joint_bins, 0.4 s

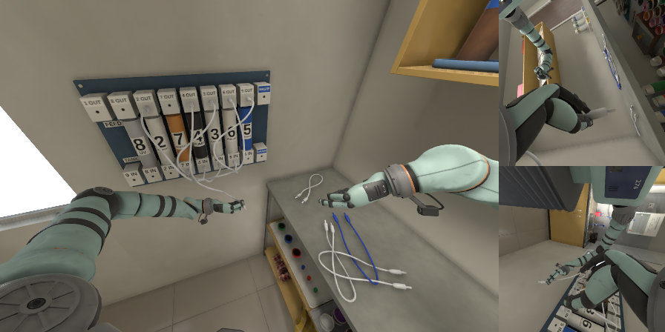R joints 80 68 -67 111 -58 53 55, 431 -59 1209, 50 54 -67, -74 68 0, 34, tips 13 7 105, 13 71 106, 6 36 62. L joints 51 63 -90 77 22 62 -49, 521 232 982, 85 -46 -27, 35 86 -36, 3, tips 12 -30 104, 18 -48 106, 3 -44 104. Torso joints 363. Base. Head 20 34. Camera 91 31 1511, 76 28 -58, 34 -94 -1

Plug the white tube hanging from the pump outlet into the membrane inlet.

128 128 128 128 128 128 128 108 128 128 128 128 128 128 128 128 128 127 127 135 128 122 122 108 0 128 127 128 128 128 128 128 129 128 128 128 128 128 128 128
